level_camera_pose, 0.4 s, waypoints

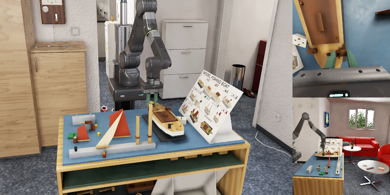R 44 574 1428, -1 100 0, -95 -1 -32, 30. Base. Camera 713, 1 35 94, 100 -3 0
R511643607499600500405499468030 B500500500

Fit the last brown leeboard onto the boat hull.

R511647607499600500405499468000
